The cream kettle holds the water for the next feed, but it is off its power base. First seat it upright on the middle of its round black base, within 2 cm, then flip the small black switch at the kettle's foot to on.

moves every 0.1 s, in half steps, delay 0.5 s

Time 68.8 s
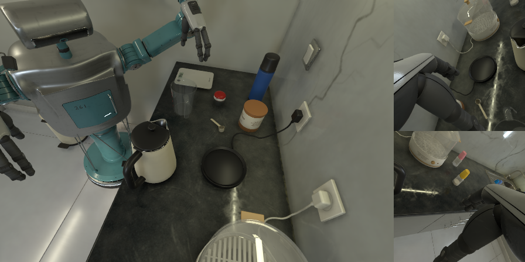C550 R409587305500600500559500419096t515488623i521606624m504606625e330570314 L502569403500600500442500581096t515512623i521394624m504394625e496573471

hold
Lt507496501i500497499m500499500
Lt537473501i501491496m500491499
Lt557443487i503475486m500478495
Lt548419466i505470479m500462483
Lt508414454i504473478m500465480
Lt485440464m500479484
Li501495495m500492492
L500500500t489492497
Lt496498500i499518510m501510506
R500500500 Lt501502502i498541511m501535515
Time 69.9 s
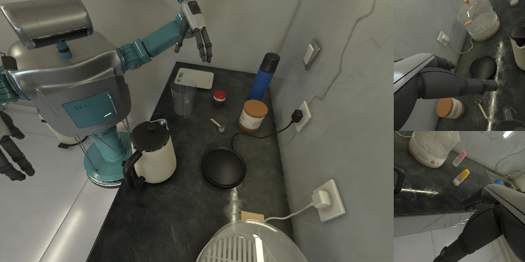C550 R409587305500600500559500419096t515488623i521606624m504606625e330570314 L502569403500600500441500581063t579443602i525368609m504361615e496573471

Lt504505503i497551501m501556509
Li498537492m500550496
Lt504503502
Lt502502501i500505496m500510495
Li500501499m500503498
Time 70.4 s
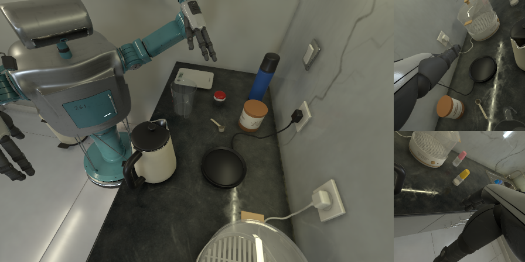C550 R409587305500600500559500419096t515488623i521606624m504606625e330570314 L502569403500600500441500581019t560399576i525373611m504356611e496573471

hold
R493500499499500499500 L497502492
R481502493497500497500 L489508479498498496500e505502486
R461504486491500495500 L477514457497496492500e508500471
R443508476488500492500 L467522433495492487500e503490465
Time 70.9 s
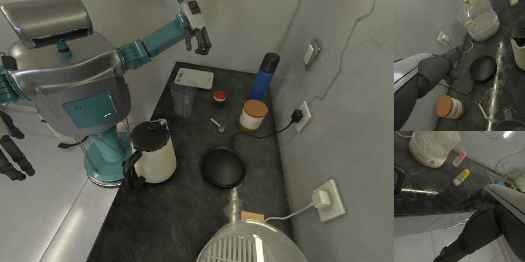C550 R409587305500600500559500419096t515488623i521606624m504606625e330570314 L502569403500600500441500581000t564404580i523419605m505415612e496573471

R426510471486500489500 L458528416495490485500e497478456
R413510467484500488500 L453530409494490483500
R407510467483500486500 L452532405494492483500
R406512466481500488500 L452534402494490483500
R413512467483500489500 L452534402494490483500
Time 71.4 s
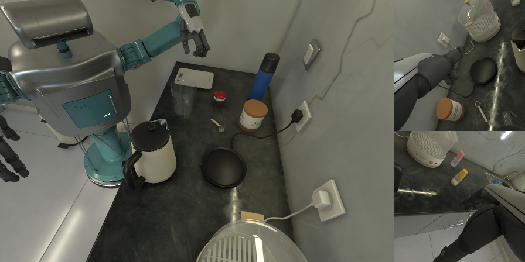C550 R404588303503600496559495419096t515488623i521606624m504606625e321574314 L499571396504600498440504580000t564405580i523419605m505415611e497573466

R421510470486500489500 L452534402494490483500e473468414
R437508476487500490500 L453534404494490483500e465468409
R454506484491502495500 L452532402492490482500e458474405
R476504491 L452534402492492482500e448476404
R493502496499500499500 L455534402492490482500e439480404
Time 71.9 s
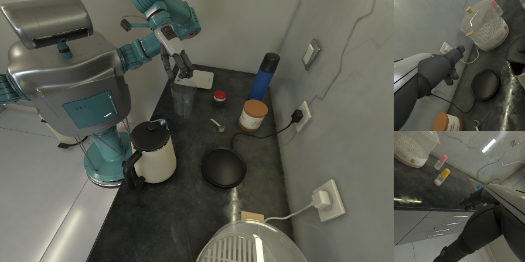C550 R382590294514597480557476422096t515488623i521606624m504606625e295588318 L488579372519598495434516573000t564405580i523419605m505415611e495565448

L453532404494490483500e433490402
L452534402495490482500e428504399
L455534405494490483500e424512403
L459532412494492483500
L465524432494494486500
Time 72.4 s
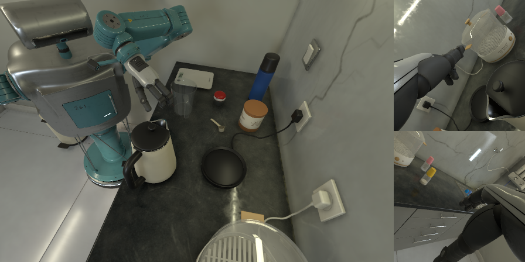C550 R370592289520594472555466424096t515488623i521606624m504606625e285595324 L476588346535593493431531566000t564405580i523419605m505415611e482558423

L474518451495496490500
R500500500 L488508472497498494500
L497502489
hold
hold
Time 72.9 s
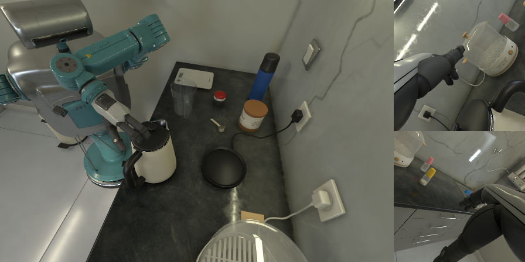C550 R370592289520594472555465424096t515488623i521606624m504606625e285595324 L465596322549587493431544558000t564405580i523419605m505415611e464562399

hold
L500508500501500501500
L501518501503498503500
L504532501504498507500
L504546501505498510500
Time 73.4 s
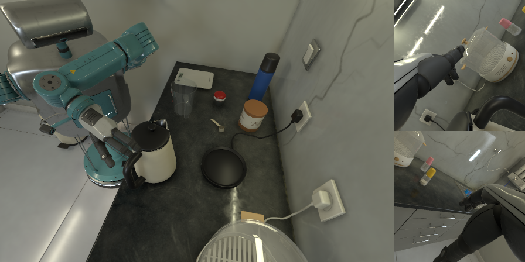C550 R370592289520594472555466424096t515488623i521606624m504606625e285595324 L463598317552585492432547556000t564405580i523419605m505415611e460563396

L507556501506498511500
L507560501507496510500e510520493
L506558503507496510500
L503552506506498508500
L502544507503498506500
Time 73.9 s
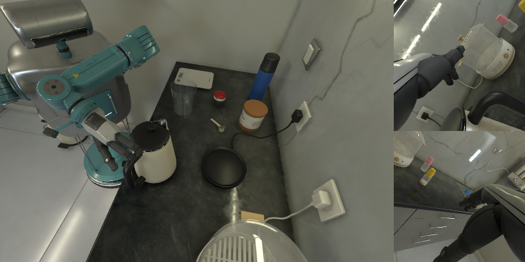C550 R370592289520594472555466424096t515488623i521606624m504606625e285595324 L463604317549587495429543557000t564405580i523419605m505415611e462566395

L500538508502498504500
L496530510
L496526510
L497518506
L499512504
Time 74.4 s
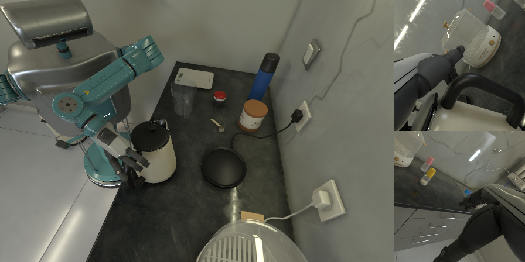C550 R370592289520594472555466424096t515488623i521606624m504606625e285595324 L464618318542591501425534557000t564405580i523419605m505415611e465572393

hold
hold
hold
Li500513493m500515493
hold
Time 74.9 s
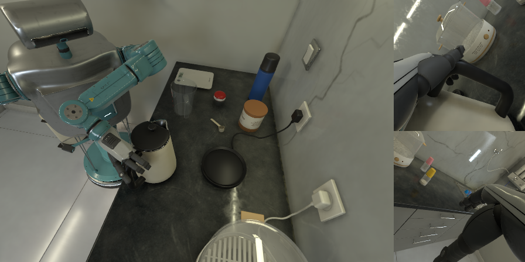C550 R370592289520594472555466424096t515488623i521606624m504606625e285595324 L463624320541591501425533557000t565404579i523419605m505415611e467574392

Li500512492m500514492
Li499510491m500511490
Li500499501m500510489
Lm500508489
Lm500507489
Lm500507488
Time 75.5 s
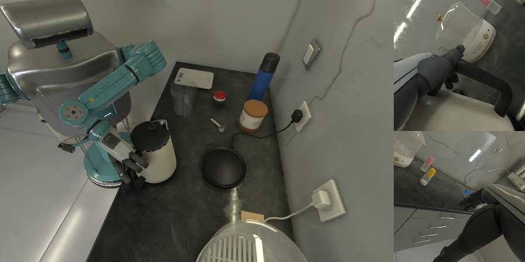C550 R370592289520594472555466424096t515488623i521606624m504606625e285595324 L463624320541591501424533557000t565404579i523434596m505432602e467574392

Li500503498m500501499
Lm500501498
Li500505496m500501497
Li500505496
Li499506495m500502495
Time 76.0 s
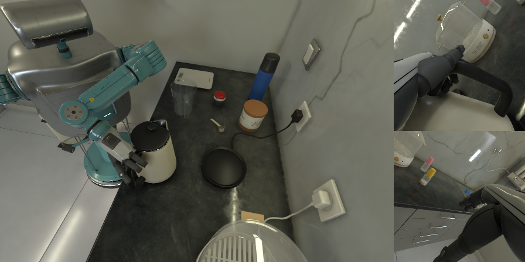C550 R370592289520594472555466424096t515488623i521606624m504606625e285595324 L463624320541591501424533557000t565404579i523431598m505445586e467574392

Li499505495m500502495
Li500504495m500502495
L500502503i500504496m500502495
Li500503496m500502495
Li500503496
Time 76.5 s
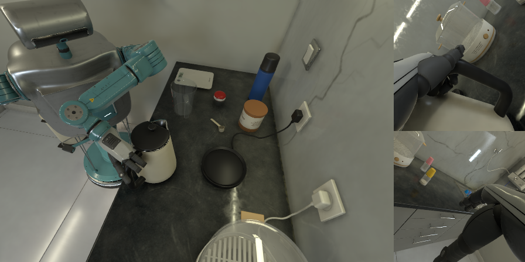C550 R370592289520594472555466424096t515488623i521606624m504606625e285595324 L463624320541591501424533557000t565405579i522439592m505448584e467574392

L501504501i500503496m500502495
Li500503496
Li500503496m500501495
L501502501i500502496m500501495
L501502501i500502496m500501495
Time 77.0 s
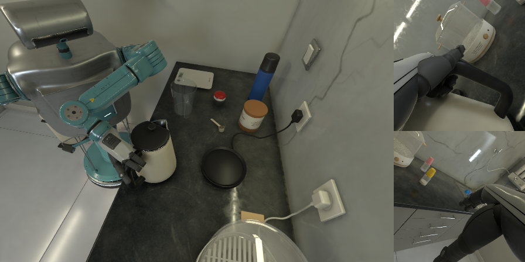C550 R370592289520594472555466424096t515488623i521606624m504606625e285595324 L463624320541591501424533557000t565405580i522442586m505451581e467574392

L503502500i500502496m500501495
Li500502496m500501495
L503500500i500502496m500501495
L503500500i500502496m500501495
L503500500i500502496m500501495
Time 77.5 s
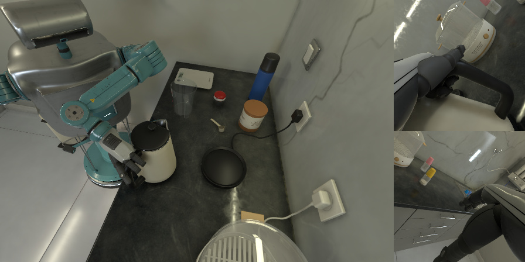C550 R370592289520594472555466424096t515488623i521606624m504606625e285595324 L464624320541591501424533556000t566405580i522445581m505454578e467574392

L504500498i500502496m500501495
L504498498m500501495
L504498498i500501496
L504498498i500501497m500500496
L504496498i500501497
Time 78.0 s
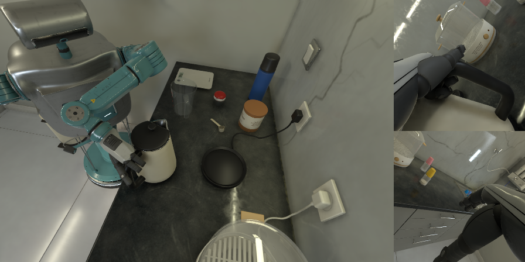C550 R370592289520594472555466424096t515488623i521606624m504606625e285595324 L464624319541591501425533557000t566405580i522448579m505456575e467575392

L504496498i500501496
L504496498m500499496
L503494500501500499500i500501496m500500495
L501492501504500496500i500501496m500500495
L500490503507502496500m500500495
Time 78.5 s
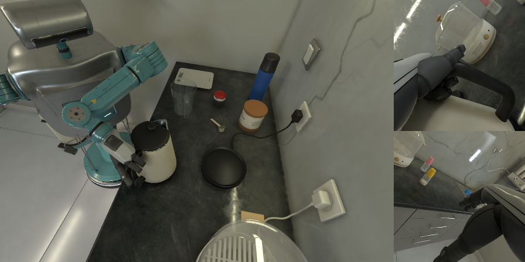C550 R370592289520594472555466424096t515488623i521606624m504606625e285595324 L465624319541591501425533557000t566405579i522450577m505458572e467575392

L500488503508502494500i500501496m500500495
L503486503508502491500
L503484503510502490500i500501495m500500494
L500482503510502490500
L500478503510502490500i500501495e484486499
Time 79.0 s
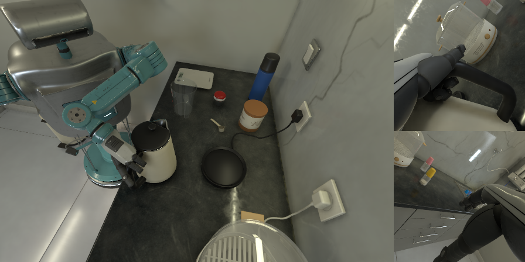C550 R370592289520594472555466424096t515488623i521606624m504606625e285595324 L466624319543590503426534558000t566405579i522451576m505460571e467575392

L500470503510502493500m499499493e484482502
L499454501e487480505
L499450501i500501495m499498493e489480506
L497454503507500496500m500498493e489482506
L497468503508500497500e489490500
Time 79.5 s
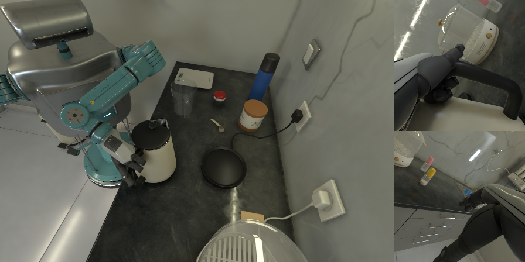C550 R370592289520594472555466424096t515488623i521606624m504606625e285595324 L467622319550586506430536561000t566404578i522453575m506463571e465573392

L497476500e493494502
Li500501495m499498493e493494502
hold
hold
L496494502507500498500m499498492
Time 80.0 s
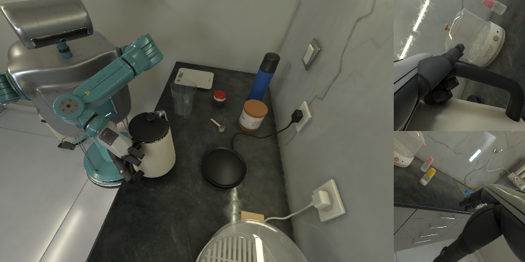C550 R370592289520594472555466424096t515488623i521606624m504606625e285595324 L468613320552585508431537562000t566404578i522454574m506464569e463569393

hold
L499492501508500500500
L506490503
L517490502507502498500
L533490503506504497500
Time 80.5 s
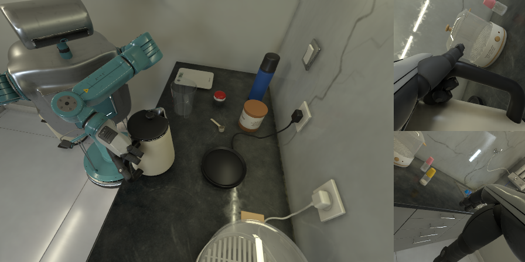C550 R370592289520594472555466424096t515488623i521606624m504606625e285595324 L468612319552585508431537562000t566404578i522455574m506464568e463569393

L547488503504504496500i500501495
L562486504503506497500m499498492e538498527
L577484503503506497500e541494536
L585486503504506496500e541498536
L588486503504508496500e542502537
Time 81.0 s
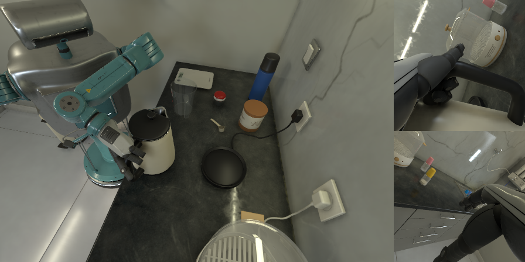C550 R370592289520594472555466424096t515488623i521606624m504606625e285595324 L471612319553585508432536564000t566404577i522455573m506465567e465569395

L591490503503508497500i500500495m499497492e544508535
L592492504503508497500e542512534
L592496504506508497500e536512534
L588498503506508497500e532516527
L586500502504506498500i500500495e528518523
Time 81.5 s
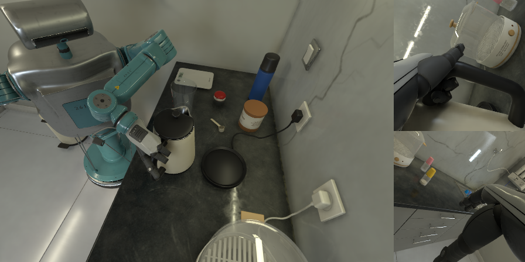C550 R370592289520594472555466424096t515488623i521606624m504606625e285595324 L492610320555583503437539567000t566404578i522456572m506466566e476570403

L581500502504506498500e523516522
L568500504506506500500e516512518
L552496503506506500500e510510510
L535496500e504506507
L520492499506502497500i500500495e500500503
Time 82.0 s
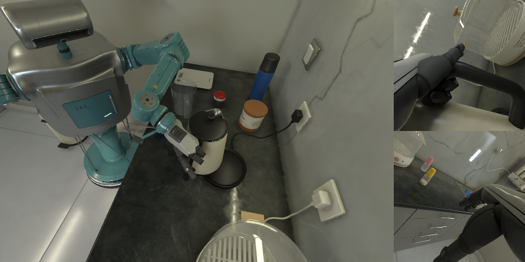C550 R370592289520594472555466424096t515488623i521606624m504606625e285595324 L517612320556583499441541570000t566404578i522456572m506466565e487574411

L506490503e496496502
Re504502498 Le496498499
hold
hold
Li500500495m499497492
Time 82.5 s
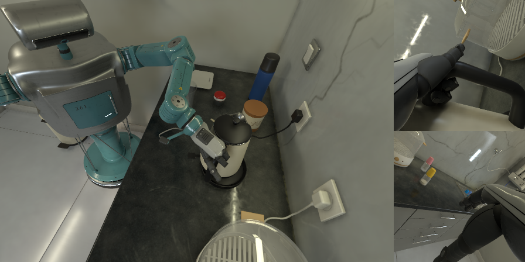C550 R370592289520594472555466424096t515488623i521606624m504606625e285594324 L530613320556583496444541572000t567404578i522456572m506466566e490578414

L499488504
L503500497504500498500
L505506494503500497500e497504497
L507508496501500496500i500500495e498506496
L507512496501500496500m499497492e500506494
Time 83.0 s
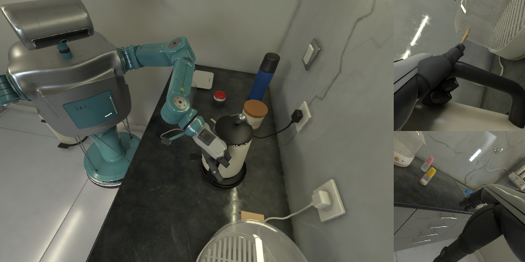C550 R370592289520594472555466424096t515488623i521606624m504606625e285595324 L531613320556583496445541572000t567404578i522457571m506466565e491578413

L506514497m499497492e498508496
L501512499e498508496
Re499496501 L499506501e500502497
Re499496501 L496504502i500500495e499500499
Re497500500 L494504500e499498499
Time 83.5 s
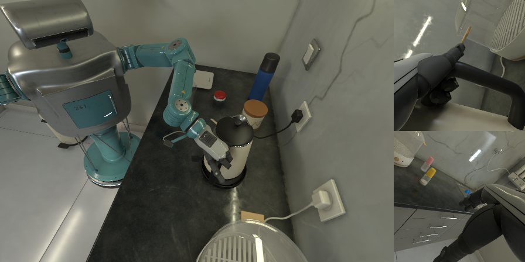C550 R370592289520594472555466424096t515488623i521606624m504606625e285595324 L533617319557582494445544571000t567405578i522457571m506467564e491580413

Re499500499 L496502502e499496499
Le497494500
hold
hold
L500508503500500500500i500500499m499497499
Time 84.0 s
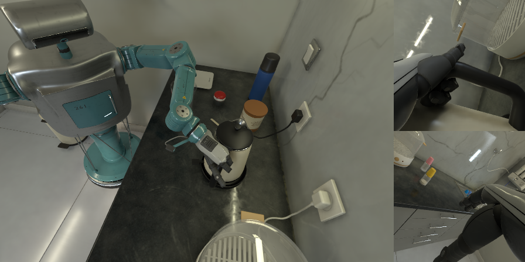C550 R370592289520594472555466424096t515488623i521606624m504606625e285594324 L534620318558581493445545571000t567405578i522458570m506468563e492582412

Li500492515m499490522
Li500475529m499468542
Li501468529m499451543
L501508499i501473518m500456524
Lm500476507
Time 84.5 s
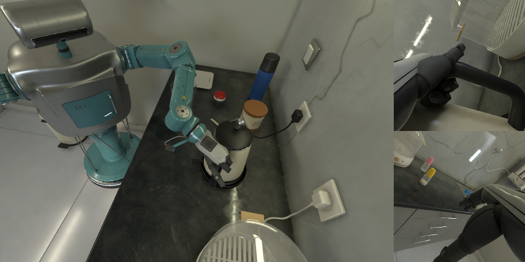C550 R370592289520594472555466424096t515488623i521606624m504606625e285595324 L534620318557582492445545570000t567405578i522458570m506467563e492582413

Lt499500501i500492502
hold
L501502501
L500498500
L500488497e493488496
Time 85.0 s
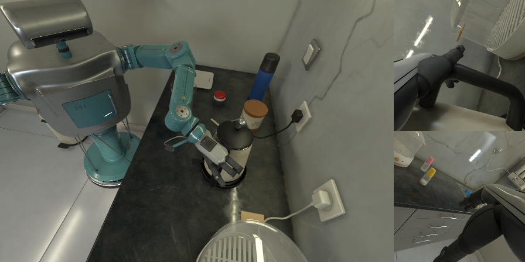C550 R370592289520594472555466424096t515488623i521606624m504606625e285595324 L533620318557582492445545571000t565404579i523424604m505417611e492582412

L496474493
L490460490
L483448489
L477442489
L470440494497498500500
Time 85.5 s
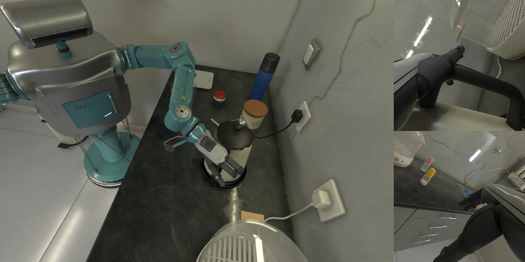C550 R370592289520594472555466424096t515488623i521606624m504606625e285595324 L533619318557582493445544571000t564405580i523420605m505416611e491582412

L461450507494496500500
L451466526492492503500e495466520
L445486544489488503500e502468532
L435504557486486503500e508474538
L431516564483484503500e511482538
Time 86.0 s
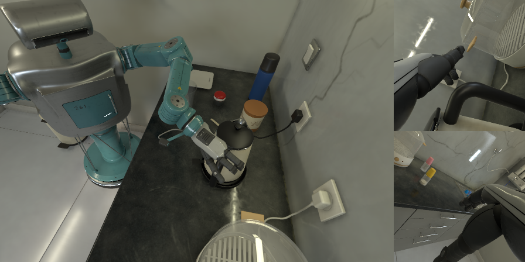C550 R370592289520594472555466424096t515488623i521606624m504606625e285595324 L529606316557582493445545570000t564404580i523420605m505415611e487576410

L431516567482482505500e508484532
L437524564483482506500e505492518
L448536553483482506500e505498510
L462556538483484506500
L477576522485484505500
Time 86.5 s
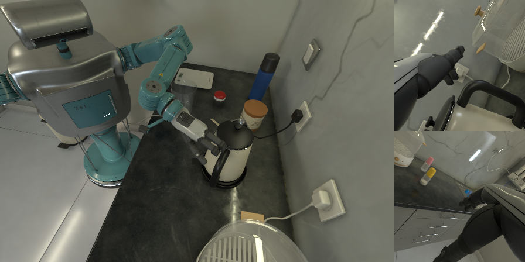C550 R370592289520594472555466424096t515488623i521606624m504606625e285595324 L513603327557582489437551559000t564404580i523420605m505415611e488569418

L490586510486484506500
L497586503486484506500
L499572501487488505500e501536470
L500552500492492503500
L500530500496494502500
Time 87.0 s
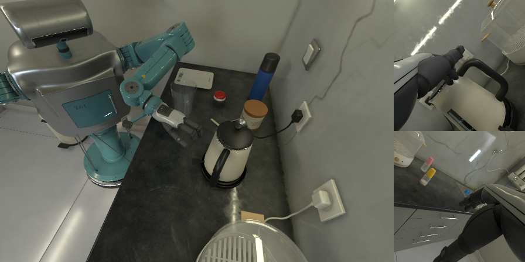C550 R370592289520594472555466424096t515488623i521606624m504606625e285595324 L501615339555582484428557540000t564404580i523420605m505415611e490571419

hold
hold
hold
Lt500500499i500497502m500500501
Lt499498498i501483507m500491506
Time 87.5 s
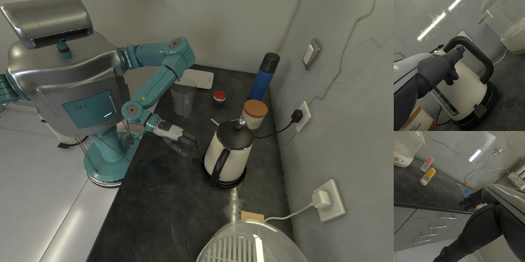C550 R370592289520594472555466424096t515488623i521606624m504606625e285595324 L501631339554582481422557527000t564404580i523420605m505415611e491580413

Lt496495497i502463507m500468509
L500500500t494494496i503451496m499446499
Lt494495497i503459486m499447486
Lt495496498i502479487m500471487
Li501491491m500489491
Lt498500501i499500500m500499498
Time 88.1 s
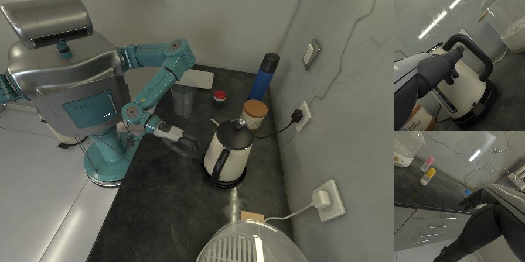C550 R370592289520594472555466424096t515488623i521606624m504606625e285595324 L501631339554582482422557527000t562401578i524390614m505392620e491580413

Lt501508507i493521518m499520512
Lt497522512i490555529m499567517
Lt487535511i493580522m501596485
Lt473543501i497565508m503576458
Lt473538494i500537498m502535459
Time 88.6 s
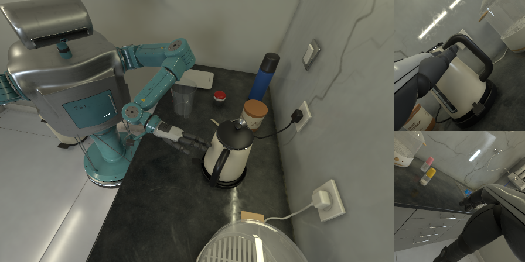C550 R370592289520594472555466424096t515488623i521606624m504606625e285595324 L501631339554582482422557527027t556397575i526358599m504351606e491580413

Lt482522494i500512498
Lt491510497i500503499m500502493
Lt496503497i500503499m500500495
L503504500t497502498i501504499m500500496
L508508500t498502499i500503499
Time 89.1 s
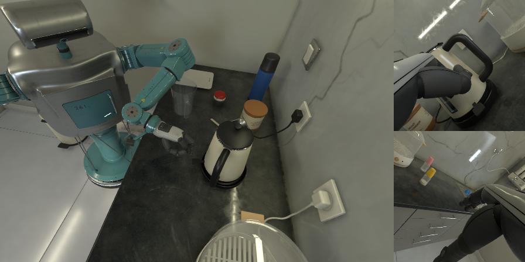C550 R370592289520594472555466424096t515488623i521606624m504606625e285595324 L501631339554582482422557527000t532444585i516445627m506455584e491580413

L516518501
L526528502i500501500
L531534502499498499500
L531538502
L526536502500498500500
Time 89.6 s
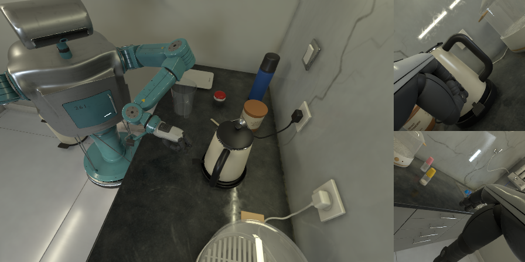C550 R370592289520594472555466424096t515488623i521606624m504606625e285595324 L501632339554582482422557527000t521455580i517451625m506457575e491581413

L517530502e503514497
L508524500e500510494
L503520500e498510493
L500520500e498510493
L500518500
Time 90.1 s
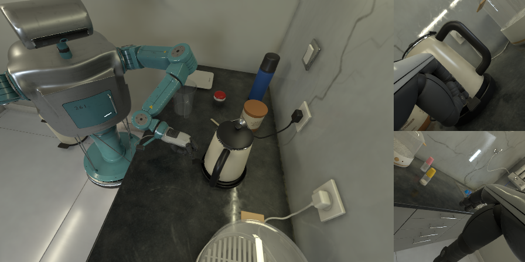C550 R370592289520594472555466424096t515488623i521606624m504606625e285595324 L509641340554582482422557525000t521456581i517453624m506457575e494586414

L500514500
L500508500
L501510501
Li500499500
hold
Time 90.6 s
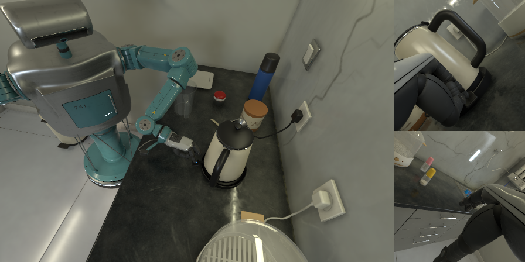C550 R370592289520594472555466424096t515488623i521606624m504606625e285595324 L509646340554582482422557525000t521456581i517453624m506457575e494588412

Li500498501
hold
L503508500
L503502500
L500494500
L496478499
L487460499i499499500
L473446499i499500500e489466500
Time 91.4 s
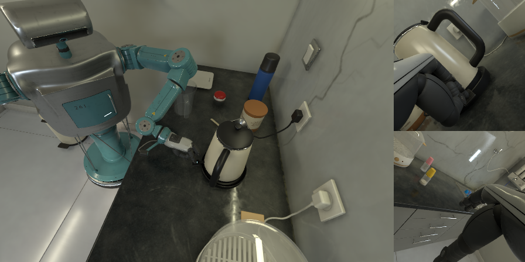C550 R369592289520594472555466424096t515488623i521606624m504606625e285595324 L509646340555582482422558525000t521456581i517452625m506457575e494589412

L458440498
L443436499i500499500
L433434498
L433440498
L440448496i500501500e463456481
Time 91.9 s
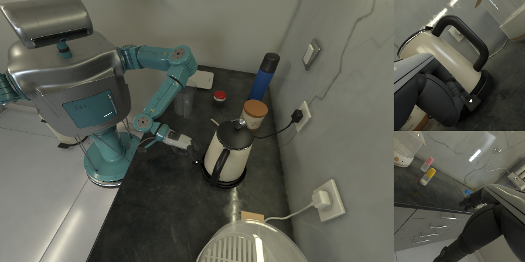C550 R370592289520594472555466424096t515488623i521606624m504606625e285595324 L506639340554582482422557526000t521456581i517453624m506457575e493585413

L458460498i500502500e461450488
L472472498i500501500e467458494
L487490499i500499500e481478496
L496496499
hold
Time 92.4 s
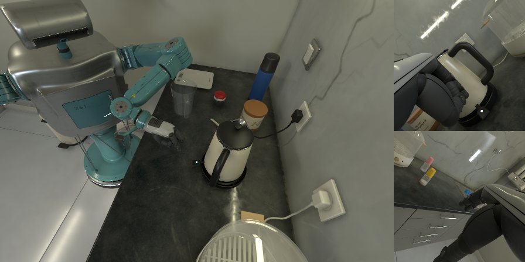C550 R370592289520594472555466424096t515488623i521606624m504606625e285594324 L491623339554582482422557526000t521456581i517452624m506457575e486575410

Li500498501
Li500498501
hold
Li499498501
Lt500499508i499491503m500500504
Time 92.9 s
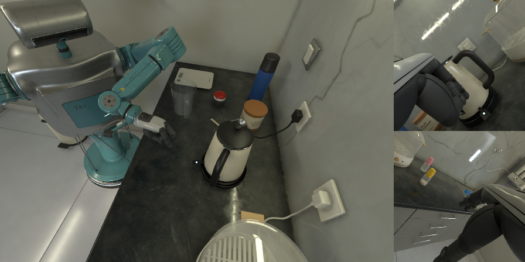C550 R370591289520594472555465424096t515488623i521606624m504606625e285594324 L487619339555582482422557526000t521456581i518455624m506457575e482569409

Lt498508529i499472505m499495522
Lt496532541i501455502m498472543
Lt495551532i503454497m499448542
Lt497544514i503472497m499450525
Lt498527500i503482496m500466507
Lm500483500
